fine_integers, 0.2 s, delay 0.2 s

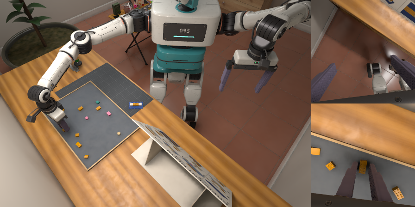R 537 -569 828, 0 0 -100, -51 -86 0, 27. L 462 214 1099, 0 0 -100, 0 -100 0, 128. Base. Camera 986 -77 1665, -60 -4 -80, -7 100 0
53737,-56880,82820,30264,-8338,-46,2675,46187,21401,109862,31412,-2,5,12800,0,0,0

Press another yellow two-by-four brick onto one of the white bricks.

53760,-56823,82034,30267,-8337,-48,2675,46191,21406,109862,31412,-2,5,12800,0,-6,-3
